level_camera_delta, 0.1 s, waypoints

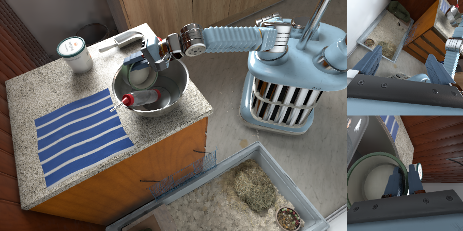R -195 509 514, -94 34 -1, -33 -94 11, 18. L 765 445 479, -75 56 -36, -62 -39 68, 94. Camera 1402, -8 85 51, 100 10 0

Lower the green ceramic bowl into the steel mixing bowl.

R504521497499500498482 L500500500500500500500
